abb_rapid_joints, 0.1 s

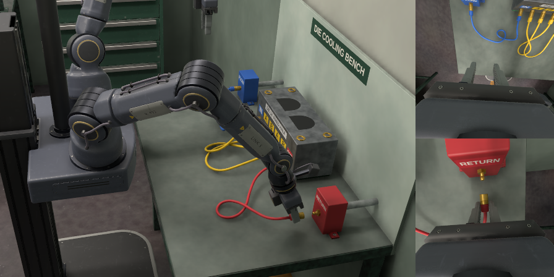R joints 28 51 6 85 -38 21 4, 576 -384 55, 35 0 -94, 0 -100 0, 18. L joints 7 20 8 82 -23 78 5, 484 298 347, 0 0 -100, 0 -100 0, 40. Torso joints 529. Base. Camera 42 -1366 1034, 22 80 -56, 97 -25 3
T_ROB_R: MoveAbsJ [28.3,50.6,6.3,85.1,-38.2,21.2,4.3], vmax, fine, tool0;
T_ROB_R: g_MoveTo 17.7;
T_ROB_L: MoveAbsJ [7.2,20.2,7.6,82.3,-23.2,78.4,4.6], vmax, fine, tool0;
T_ROB_L: g_MoveTo 39.7;
Set_torso [529.0];
Set_base [0.0,0.0,0.0];

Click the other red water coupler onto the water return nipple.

T_ROB_R: MoveAbsJ [28.4,50.8,6.7,84.6,-38.1,21.7,3.9], vmax, fine, tool0;
T_ROB_R: g_MoveTo 9.7;
